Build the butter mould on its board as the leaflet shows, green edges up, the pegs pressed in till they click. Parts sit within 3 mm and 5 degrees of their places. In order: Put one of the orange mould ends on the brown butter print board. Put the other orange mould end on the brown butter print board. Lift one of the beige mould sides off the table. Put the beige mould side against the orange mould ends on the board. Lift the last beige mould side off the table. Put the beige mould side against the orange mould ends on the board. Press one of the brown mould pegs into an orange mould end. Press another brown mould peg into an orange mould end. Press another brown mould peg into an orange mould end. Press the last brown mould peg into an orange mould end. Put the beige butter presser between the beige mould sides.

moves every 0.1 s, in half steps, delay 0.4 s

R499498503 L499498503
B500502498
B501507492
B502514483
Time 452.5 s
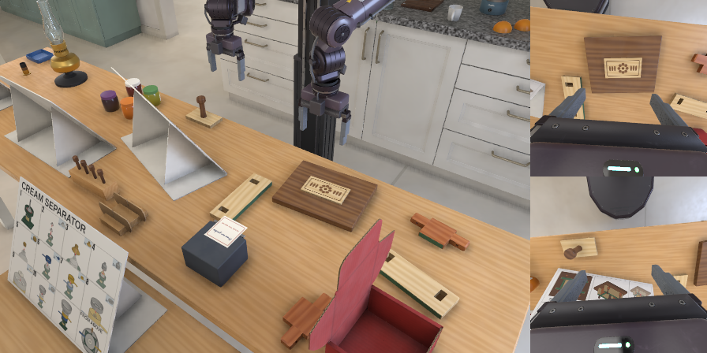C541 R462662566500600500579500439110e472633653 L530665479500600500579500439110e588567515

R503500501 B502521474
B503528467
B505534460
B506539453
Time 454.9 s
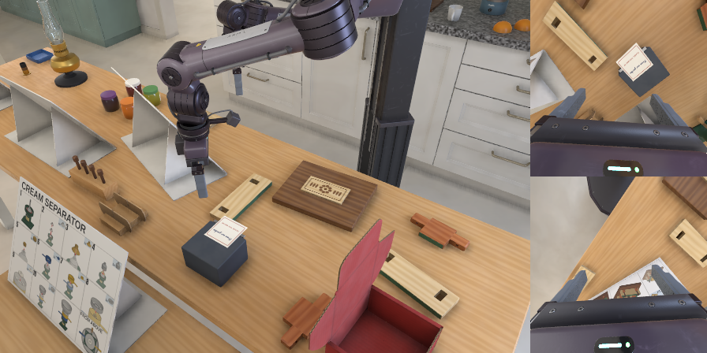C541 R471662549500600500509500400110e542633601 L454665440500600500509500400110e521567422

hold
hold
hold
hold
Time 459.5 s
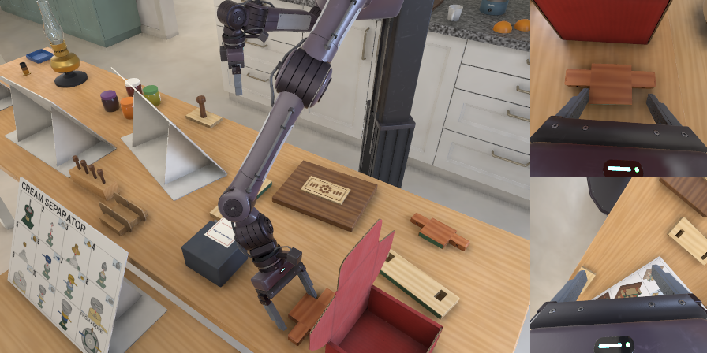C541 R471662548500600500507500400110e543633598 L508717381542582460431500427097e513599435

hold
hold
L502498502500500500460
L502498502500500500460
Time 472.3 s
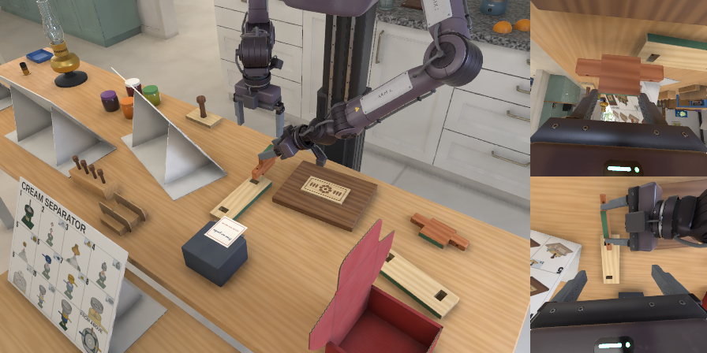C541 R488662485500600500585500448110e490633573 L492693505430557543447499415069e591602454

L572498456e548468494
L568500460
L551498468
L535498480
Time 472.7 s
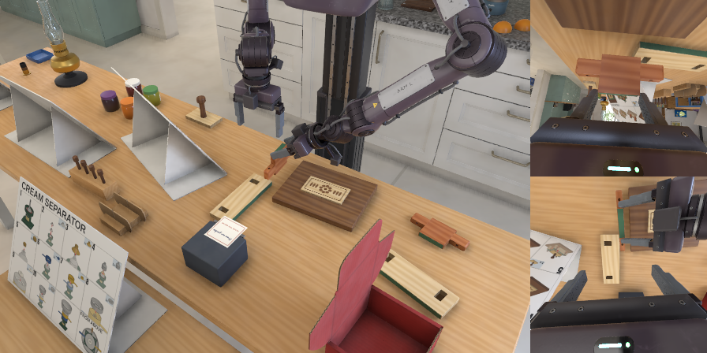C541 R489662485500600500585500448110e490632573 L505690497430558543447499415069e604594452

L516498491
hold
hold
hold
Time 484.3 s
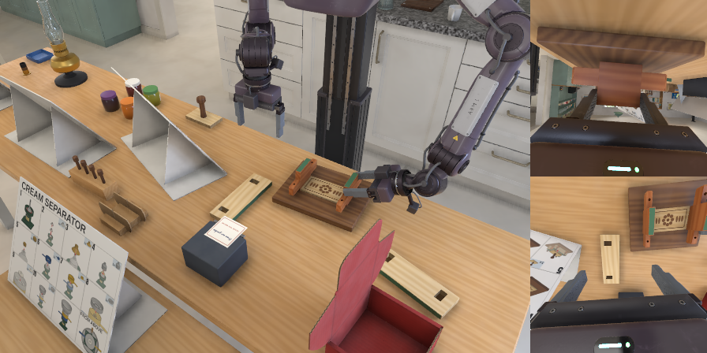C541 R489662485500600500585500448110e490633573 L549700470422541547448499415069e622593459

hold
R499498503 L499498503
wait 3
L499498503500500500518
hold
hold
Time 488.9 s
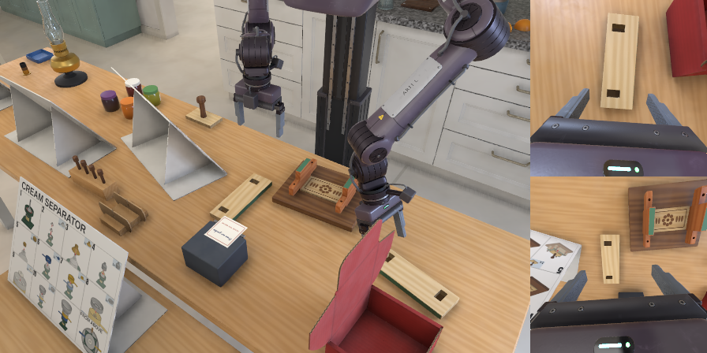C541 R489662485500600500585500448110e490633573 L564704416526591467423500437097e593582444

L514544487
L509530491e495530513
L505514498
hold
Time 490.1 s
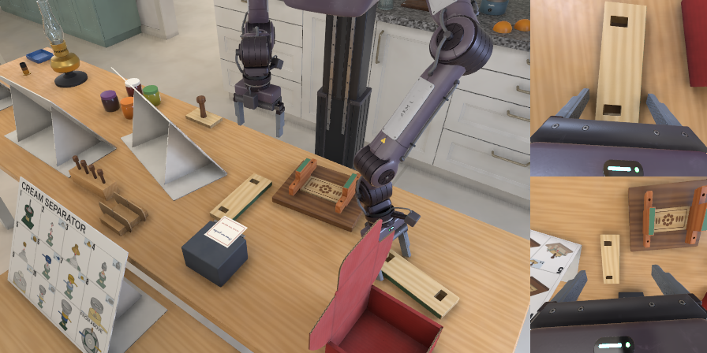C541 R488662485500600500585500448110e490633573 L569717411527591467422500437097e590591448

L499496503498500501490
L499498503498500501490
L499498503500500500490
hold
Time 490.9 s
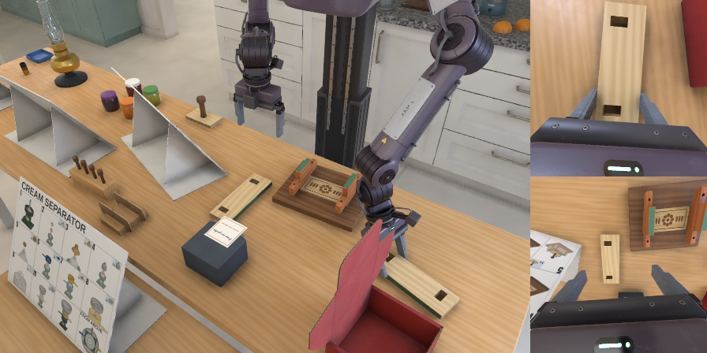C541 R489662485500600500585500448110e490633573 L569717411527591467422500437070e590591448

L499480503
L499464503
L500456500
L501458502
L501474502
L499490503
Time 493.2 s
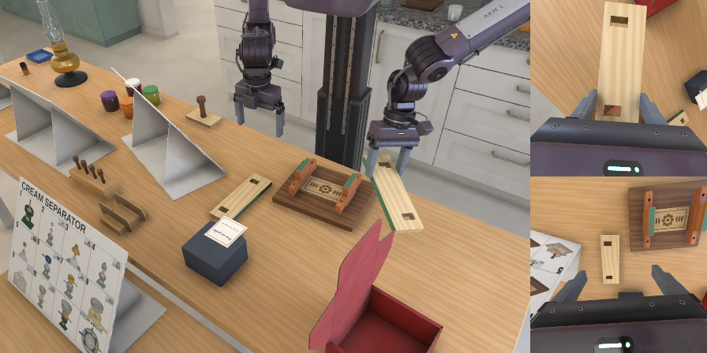C541 R489662486500600500585500448110e490633573 L561667444482596480404478481070e639562462

L412472558518562540500
L408486549520562539500e424506425
L404500539520562539500e397516415
L400520526519560537500e372530418
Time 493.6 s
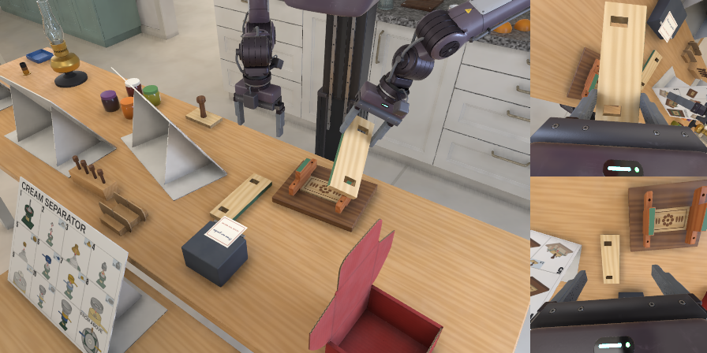C541 R489662486500600500585500448110e490633572 L545652462453588509414452519070e645560468

L399538515518556536500
L403554500514548531500
L411564492512542527500
L421570490509534520500
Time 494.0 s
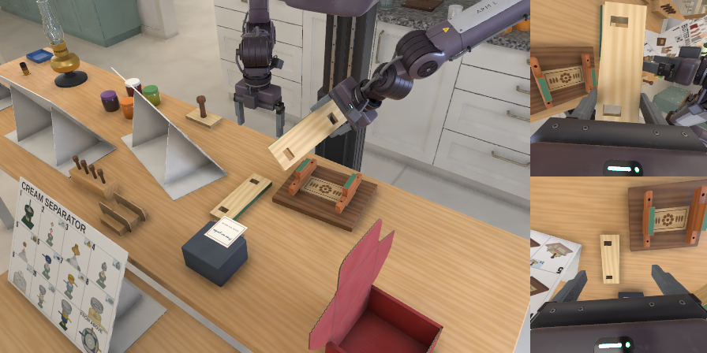C541 R489662485500600500585500448110e490633572 L525649472442567547448426543070e629563454

L431570488507526515500
L445556490500516509500
L466536498498508505500
L486516498499504503500
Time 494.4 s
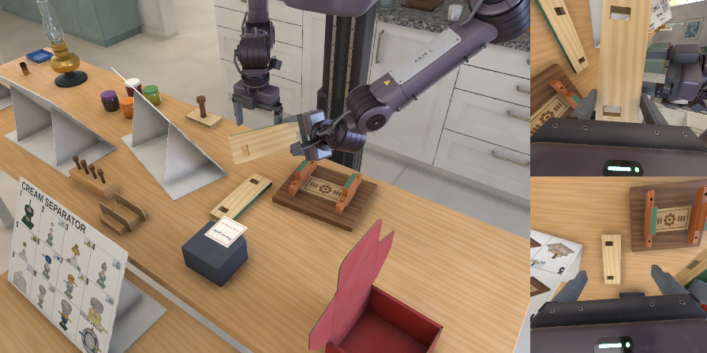C541 R488663486500600501585500448109e489632573 L506660470451546574486412545070e597574442

hold
hold
hold
L500498500501500502500
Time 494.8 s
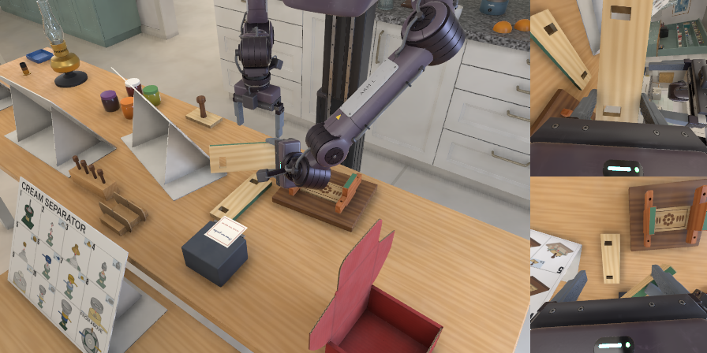C541 R488662485500600500585500448110e489632573 L494671468459539582500410543069e573584445

L499498503
R499496503500500500460
R490482498494502501460
R477464493487506501460
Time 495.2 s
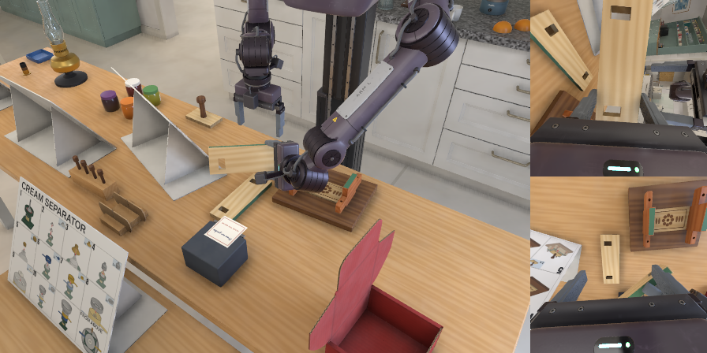C541 R489662486500600500585500448110e489632573 L494672467460539583500410543069e572584446

R448452493482514504500
R421448496481520506460
R405452504484524507460
R401458510484526509465
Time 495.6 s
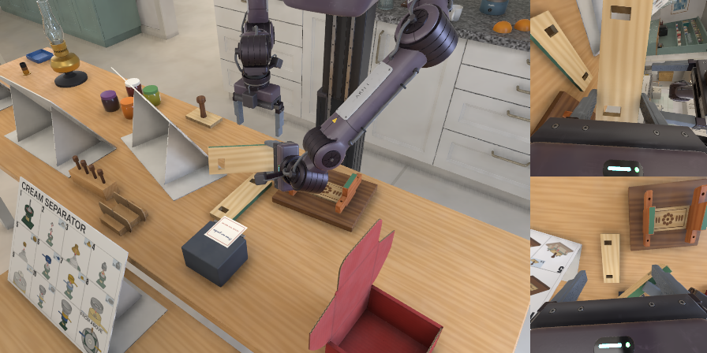C541 R488660485500600498585499447110e489632573 L494672467460539583501410543069e572585446

R415470512489522509500
R436480514494516507500
R467490509497508503500
R491496504
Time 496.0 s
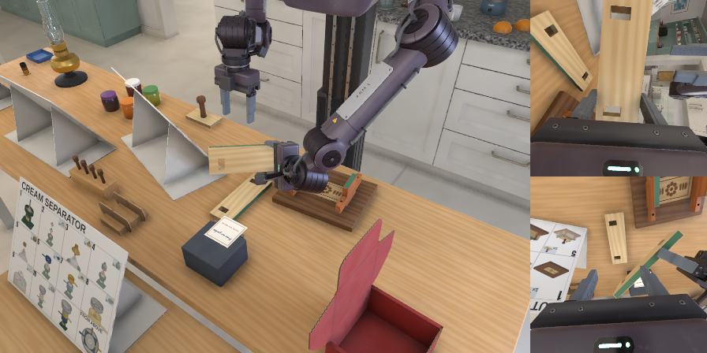C541 R472650484495599486577495436070e486632574 L494672467460539583501410543069e572585446

hold
hold
hold
hold
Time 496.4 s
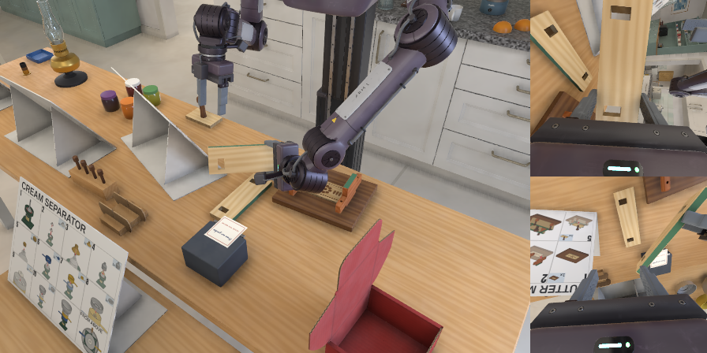C541 R458645486488598481569494428066e483632575 L493672468460539583501410543069e572585446

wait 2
R502498504
hold
R502500504
hold
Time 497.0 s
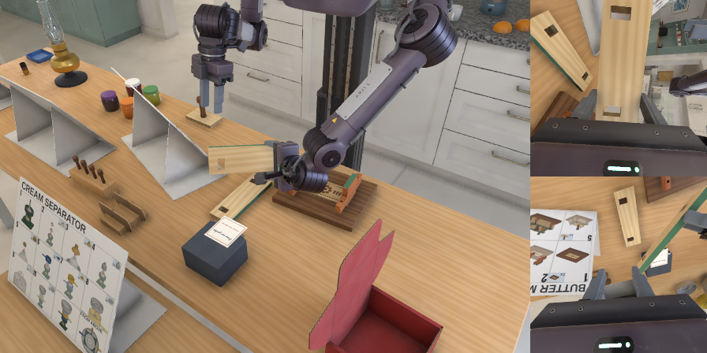C541 R458645486488597481569495428043e483632576 L494672467460539583501410543069e572585446

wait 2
R501496497499498503500
R499486483495490509500
R498472461489480518500
R501456440483470525500
R508442422478458534500e458494466
R520430409473448541500e449490461
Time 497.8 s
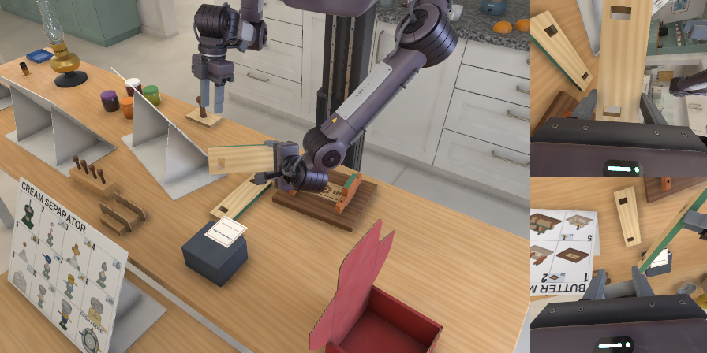C541 R458645486487597481569495428043e483632576 L494672467460539583501410543069e572585446

R536422405471438546500e436482461
R555418404471428553500e427472456
R576426415475422555500e425464455
R593444434479418556500e423454460
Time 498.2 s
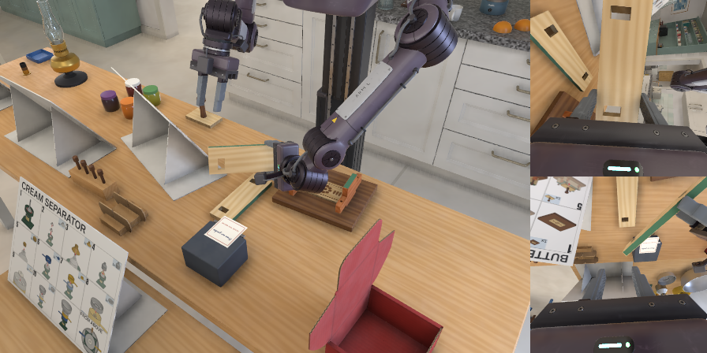C541 R458636473475591466584503446043e475631571 L494672467460539583501410543069e572585446

R600468454488414556500e422448463
R595498481496414554500e423440467
R580530507507416554500e427434474
R554556532519422551500e432432481
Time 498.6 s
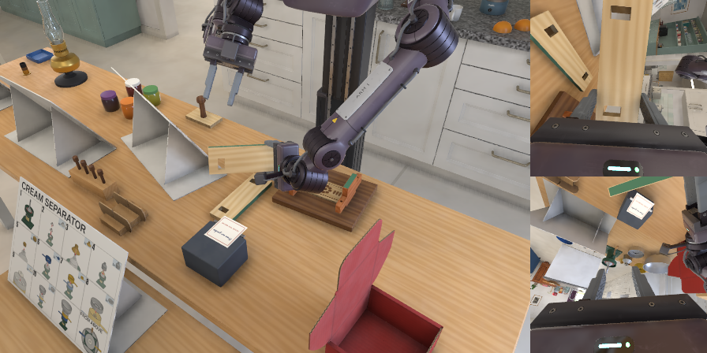C541 R469620452470569434594532491043e458625562 L494672467460539583501410543069e572585446

R524572553527430545500e439428486
R496580568532442542500e444430493
R471580577536452536500e453434497
R456570577536462532500e461440500
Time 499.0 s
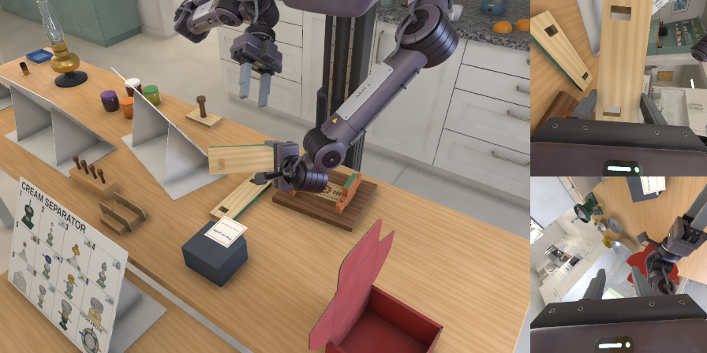C541 R491620447494560420555569548043e437608554 L494672467460539583501410543069e572585446

R448556574534472526500e472448502
R448542565531480521500e477456502
R456528553525486515500e484466503
R471516537518492510500e491478500
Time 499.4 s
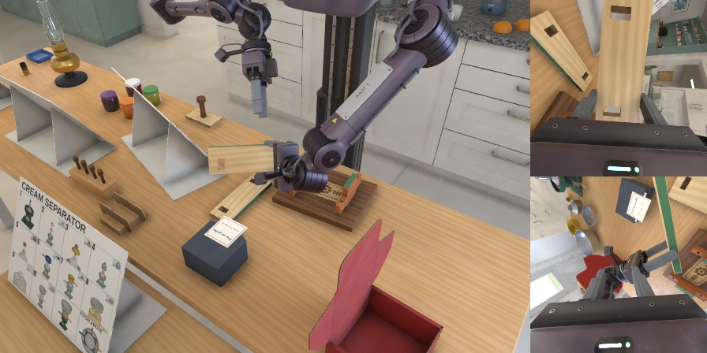C541 R489635459504575435512565575043e429597554 L494672467460539583501410543069e572585446

R489508518e497490497
R498502505
R501498502501500502500
L503496501
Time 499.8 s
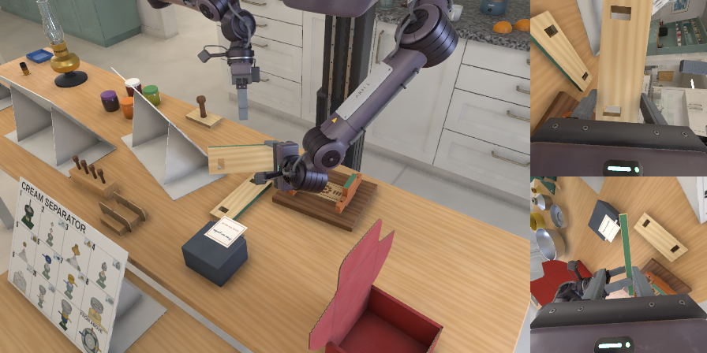C541 R478645473500588453489546588043e423587555 L493672467460539583501410543069e572585446

hold
R504504498
R502514495
R501528488
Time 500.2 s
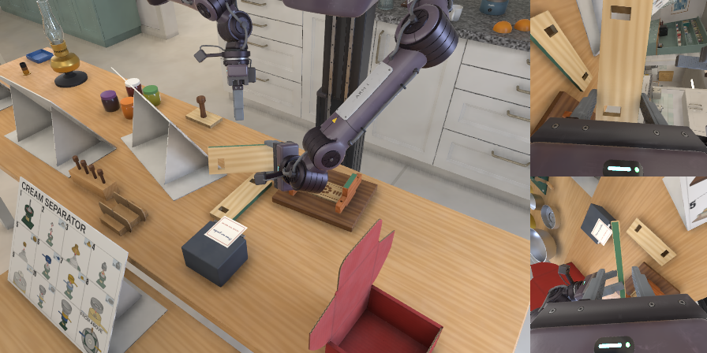C541 R476647476499590457487542590043e422586555 L493672468460539583501410543069e572585446

R502544479
R500554476497502499500
R500556476
R502550479498500501500
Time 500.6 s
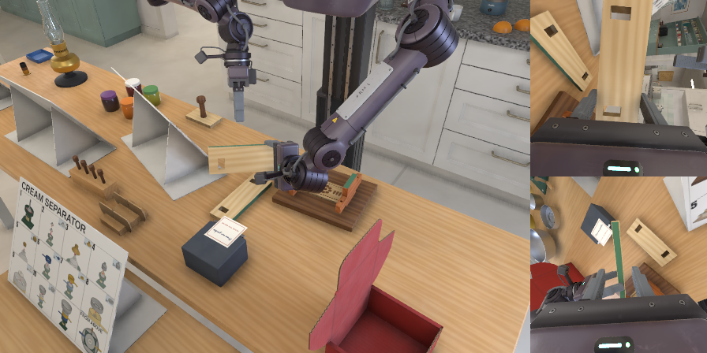C541 R476648475498590457487542590043e423586555 L494672467460539583501410543069e572585446

R501542482
R500534485
R501526488
R503518492
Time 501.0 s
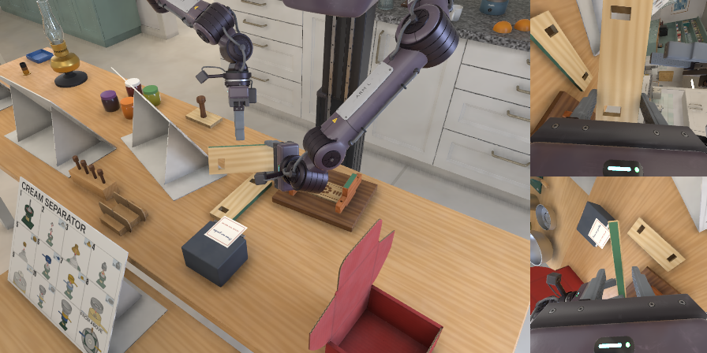C541 R476659469499590457488543590043e425591555 L494672467460539583501410543069e572585446

R501508497
hold
hold
R501498502500500500460
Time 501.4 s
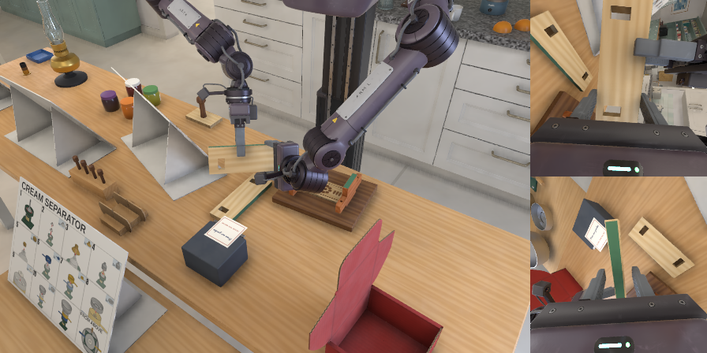C541 R476668465498590456488543589043e427594553 L494672467460539583501410543069e572585446

R501498502500500500460
R501498502500500500460
hold
R501498502500500500464
hold
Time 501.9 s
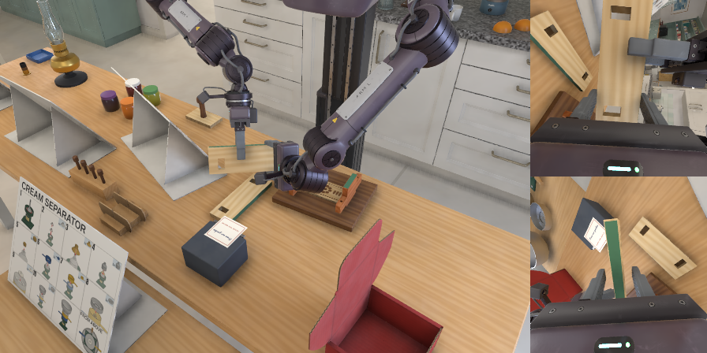C541 R476669465498590456488543589043e427595553 L494672467460539583501410543069e572585446

L501496502503498501500
R503498501
hold
L502496504504498500500
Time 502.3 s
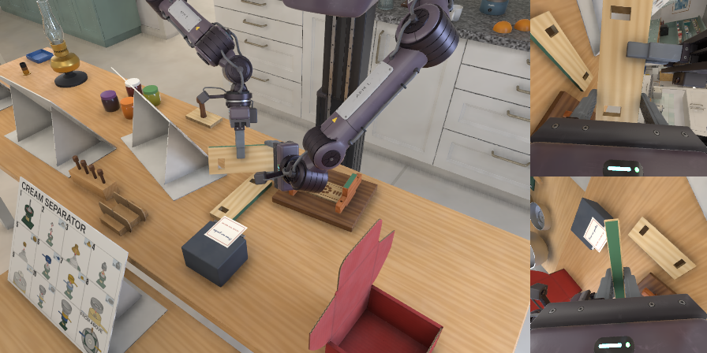C541 R476669465498590457487542590015e427595553 L494672467460540583501410544069e572585446

hold
R503498501496502500500
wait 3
L501498502503500501521
hold
L500496504
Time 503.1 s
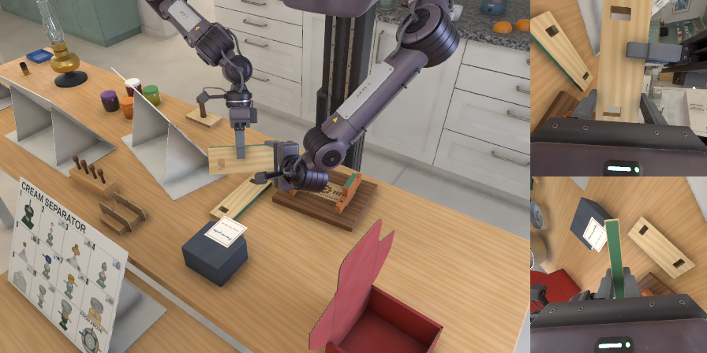C541 R476669465499591458487542590015e428595553 L494672467460540583501410543069e572584446

hold
hold
hold
L505498496
L511492486
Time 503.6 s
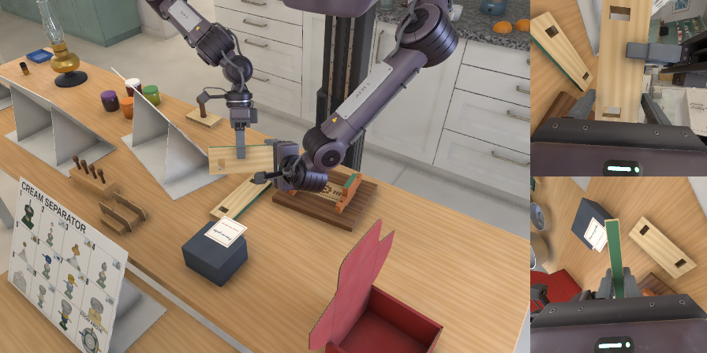C541 R476669465498590456488543589015e428595553 L493672467460539583501410543085e572585446

L518484472
R501496502 L526476455
L526476451
L520480462
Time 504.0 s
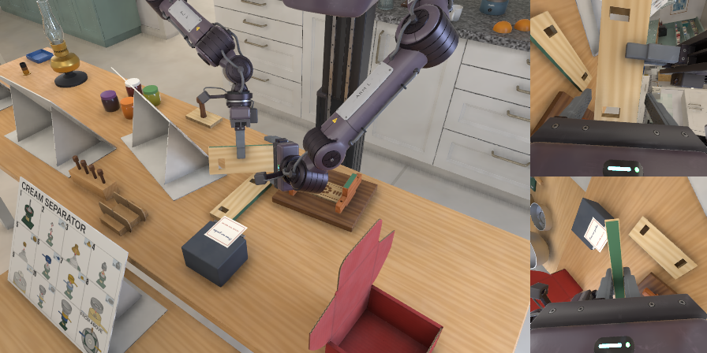C541 R476669465498590456488543589015e428595553 L494672467460538583501409542090e572585446

L513486481
L506494495
L503498501
hold
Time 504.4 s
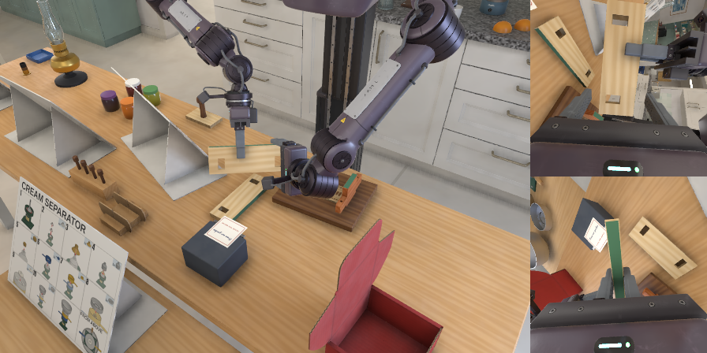C541 R476669465498590456488543589015e427595553 L498668458460538583501409542090e574581444

hold
hold
hold
L503498503
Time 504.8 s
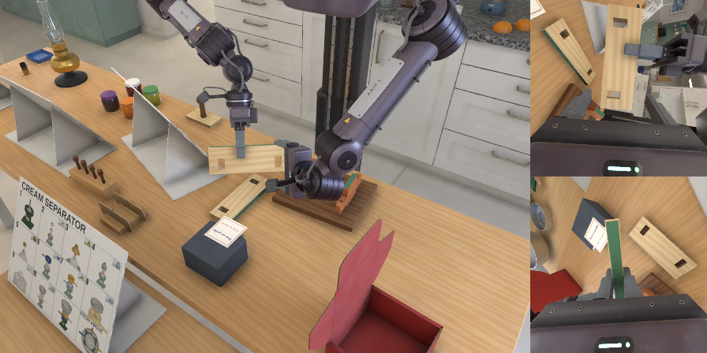C541 R476669465498590456488543589015e427595553 L500666455460538583501409542090e574580444

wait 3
B500499503
B498497511
B496494524
B493491537
B491489548
B490486558
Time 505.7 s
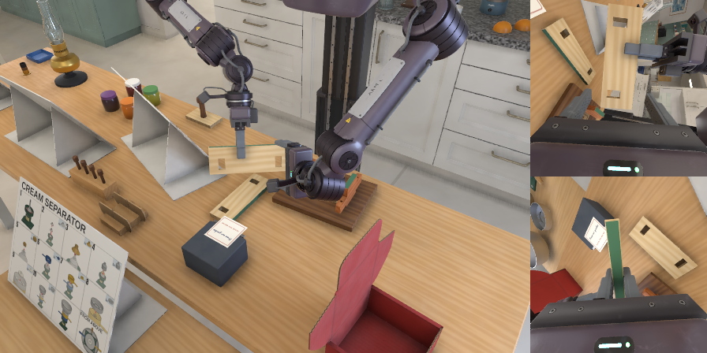C541 R476669465499590456487543589015e427595553 L500666455459538583501409542090e574580444

B489484566
B488482571
B488482573
B488482573
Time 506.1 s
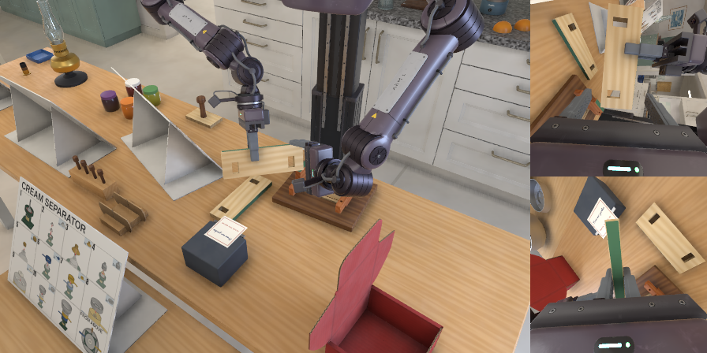C541 R486669461504590456476543587015e427595545 L512666455449538577495409542090e585580452

B488482571
B489483567
B490486560
B492488549
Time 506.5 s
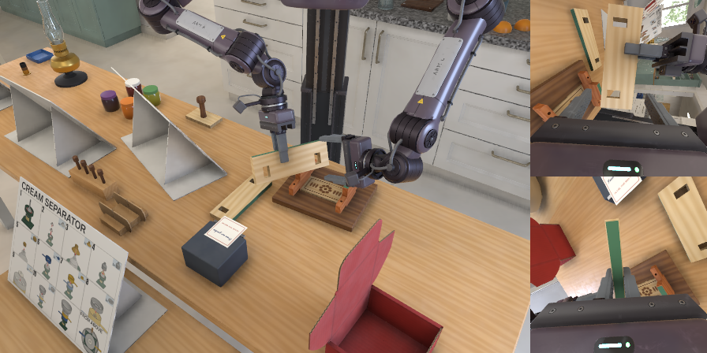C541 R505669459513590458458543580015e429595528 L531666458434538564486409540090e603580470

B493491538
B495494527
B498497514
hold
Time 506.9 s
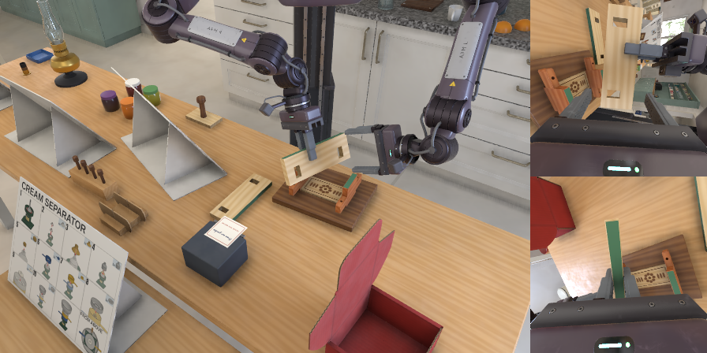C541 R521669460521590462443543570015e434595512 L547666464422538550479409537090e615580492

hold
hold
hold
hold
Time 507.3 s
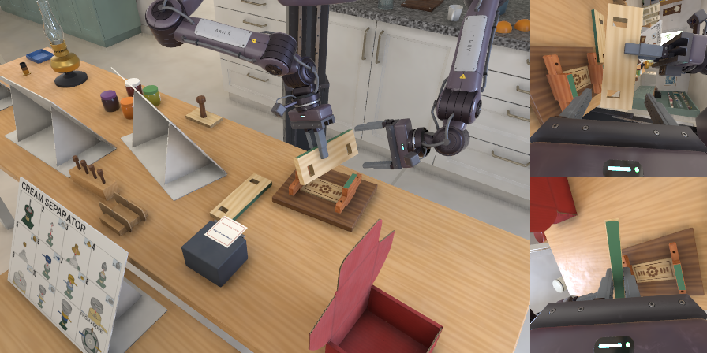C541 R527669461524590463438543566015e437595505 L553666467419538544476409535090e620580501

R499498504 E497500
E482499
E455499
E422498
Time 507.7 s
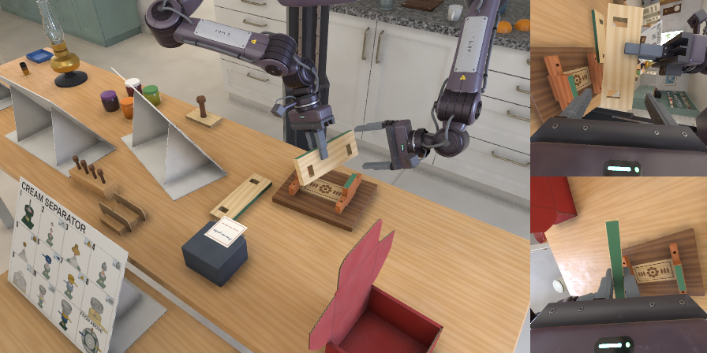C541 R527669461524590463439543566015e437595505 L552666467419538545476409535090e620580501

E392497
E369496
E357496
E356496
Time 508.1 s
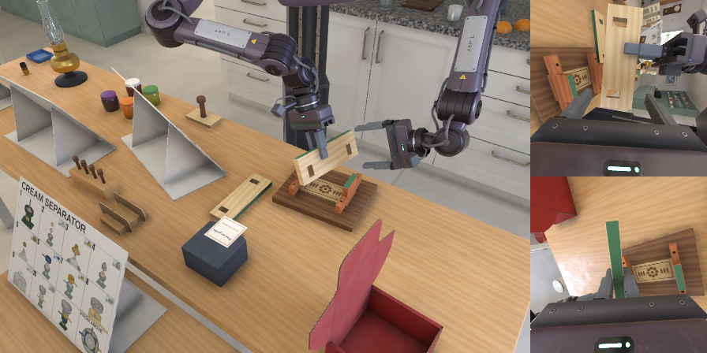C541 R527669461524590463439543566015e437595505 L553666467419538545476409535090e620580501

E368496
L499498503 E391497
E424497
hold
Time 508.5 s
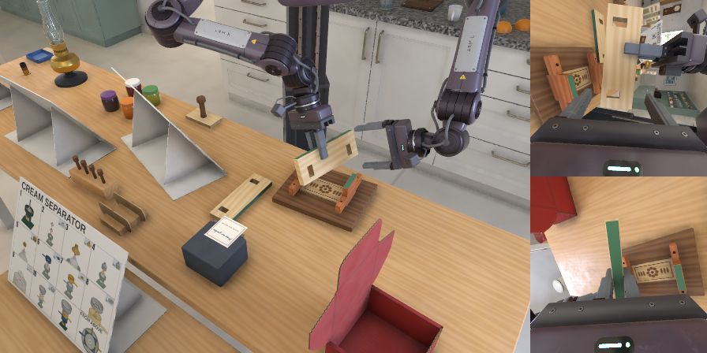C541 R527669461524590463439543566015e437595505 L552666467419538545476409535090e620580501

hold
hold
hold
hold
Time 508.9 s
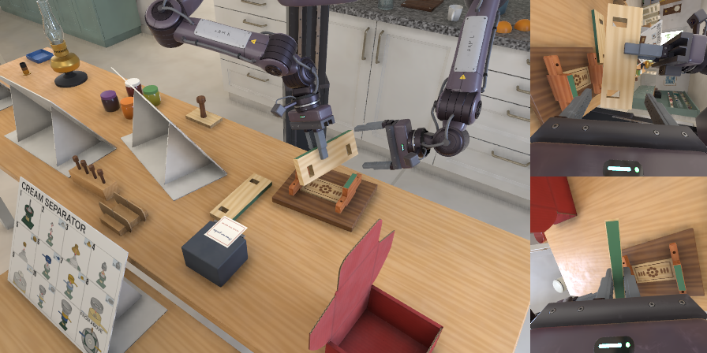C541 R527669461524590463439543566015e437595505 L552666467419538545476409535090e620580501

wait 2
R505492489500504500500 L508496506501496496500
R511484473503510499500 L520492509501492488500
R520472448507518500500 L542488513500486478500
R527466427510528499500 L563484518500478468500
